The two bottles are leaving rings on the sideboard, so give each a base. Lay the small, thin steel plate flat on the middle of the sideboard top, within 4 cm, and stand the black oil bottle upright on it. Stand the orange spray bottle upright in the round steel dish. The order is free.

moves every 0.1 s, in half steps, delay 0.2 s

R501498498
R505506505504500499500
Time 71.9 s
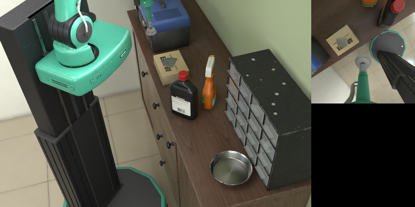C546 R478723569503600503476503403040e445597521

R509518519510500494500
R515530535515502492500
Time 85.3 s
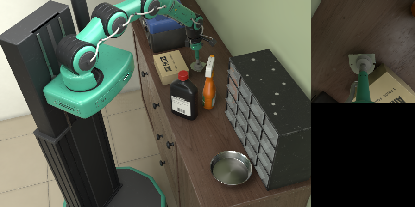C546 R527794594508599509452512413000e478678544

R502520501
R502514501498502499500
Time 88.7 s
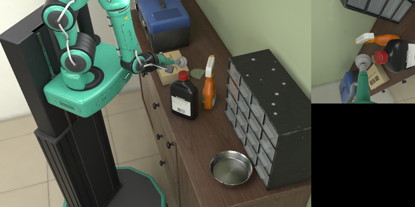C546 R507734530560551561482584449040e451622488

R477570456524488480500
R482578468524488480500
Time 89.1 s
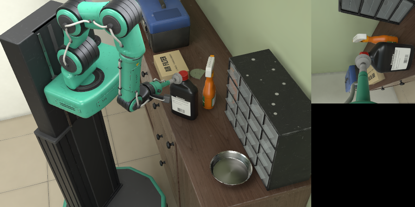C546 R503745517559531575499592462040e468645462

R483582493519492485500
R487576496516494486500
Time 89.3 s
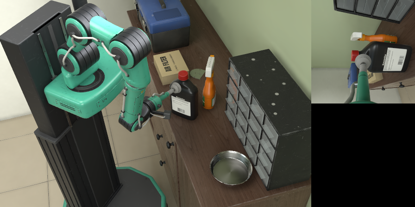C546 R501754515558520579508595470040e472663453

R490562499512496489500
R494546500508496494500
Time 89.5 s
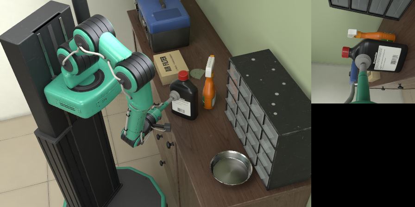C546 R500764514555510583515596478040e473679448

R496526501505498497500
hold
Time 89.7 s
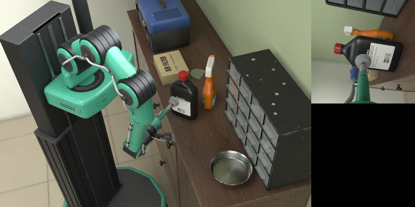C546 R499771514554502584521597484040e473691447

R498500499
hold
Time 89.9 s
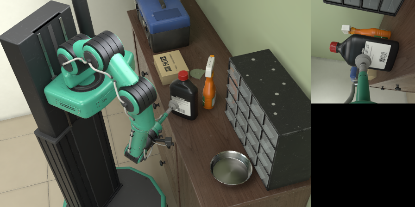C546 R498774514553500585522597487040e472697447

hold
hold
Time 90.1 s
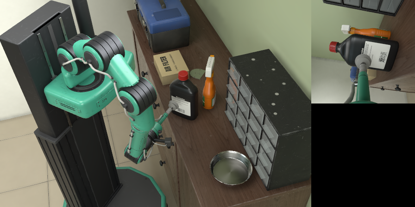C546 R498774514553500585522597487040e472697447

hold
R497498497
hold
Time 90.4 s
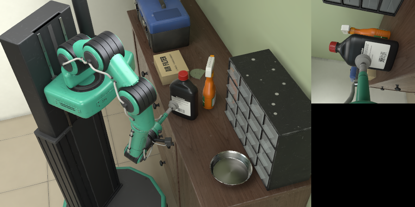C546 R498774514553500585522597486040e472696447

R496498499
hold
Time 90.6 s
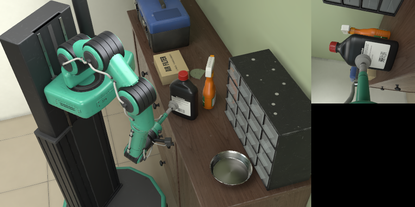C546 R498774514553500585522597486040e472696447

hold
R507498504
R514496510
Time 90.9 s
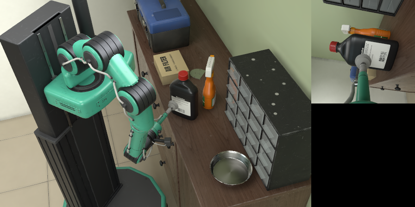C546 R498774514553500585522597486040e472696447

R518494516500498500500
R518496518500498500460
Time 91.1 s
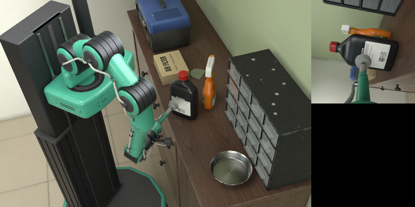C546 R499774515553500585522597486040e473696447

R515498519
R512498518
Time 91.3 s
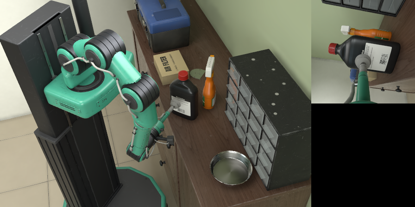C546 R501774516553500585522597486040e475695450

R508498515
R507498512
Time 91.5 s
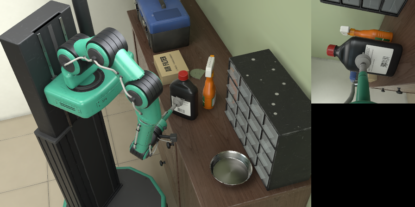C546 R503773519552500585522597486000e478695453

R504498509
R502498507
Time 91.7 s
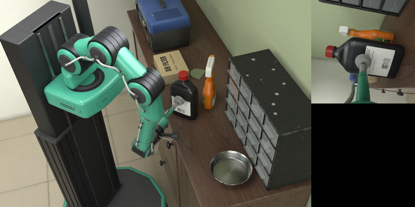C546 R504773520552500585522597486000e479695455

R504498509
hold
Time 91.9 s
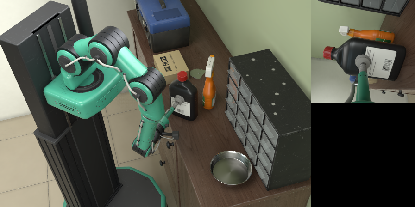C546 R505773521552500585522597486000e480695457

hold
hold
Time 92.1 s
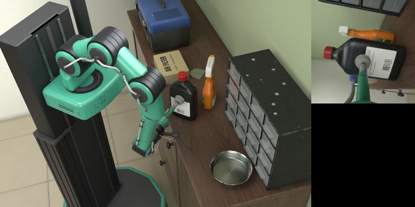C546 R505773521553501585522597486000e481695458

hold
hold
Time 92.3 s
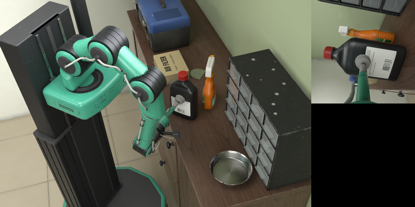C546 R505773522552500585522597486000e481695458

hold
R500498506
hold
R500498506
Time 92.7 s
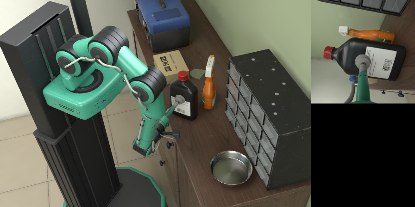C546 R505773522552500585522597486000e481695458

hold
hold
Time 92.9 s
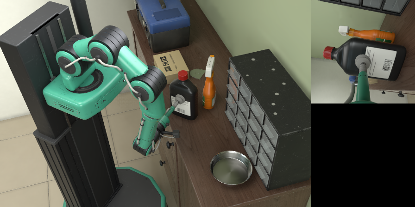C546 R505773522552501585522597486000e481695459

R498480508
R496458515500498500500
R491442533502494499500
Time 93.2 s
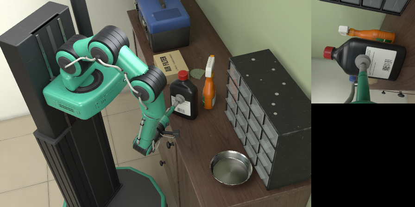C546 R505773522552500585522597486000e481695459

R483436553504490499500
R483442574504490501500
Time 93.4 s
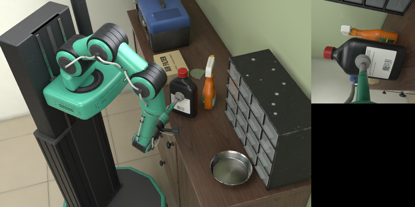C546 R505769523552502585522596485000e482690460

R491450591502490499500
R508462598502494499500
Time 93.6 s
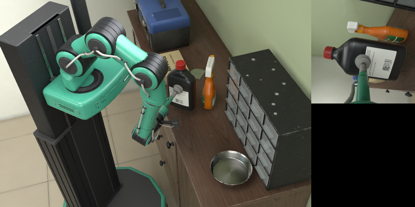C546 R503763529549501587522596486000e483684465

R529472597504500501500
R546480594502506501500
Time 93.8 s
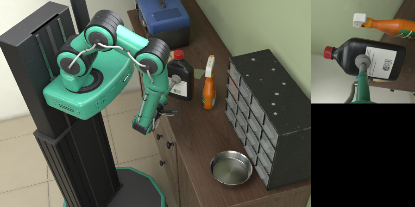C546 R502758539546501589523596487000e486679476

R558486589502510499500
R565488587502512499500
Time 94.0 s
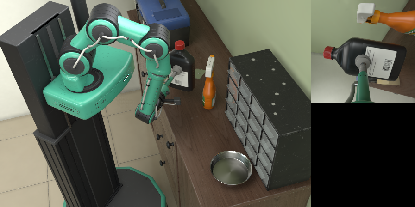C546 R505755549546501589523597487000e487676490

R567492586502514499500
R569496588502520499500
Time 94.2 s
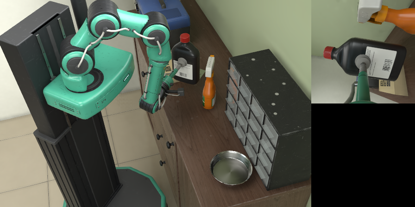C546 R511754559550501587522596486000e486674503

R564500589502526499500
R546508580502530501500
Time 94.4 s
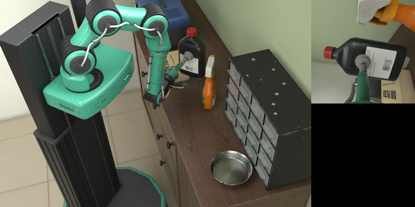C546 R518753568554501584522596485000e484674513

R525516565502534501500
R500524546502536499500
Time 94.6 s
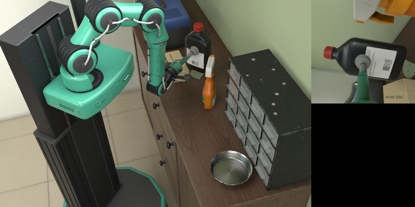C546 R524754578562501578521596483000e480674524

R482530526504534499500
R477536514504530499500
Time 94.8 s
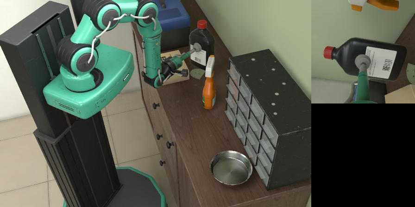C546 R527756585572501569518596480000e473677534

R480536511502526499500
R488538505502518501500
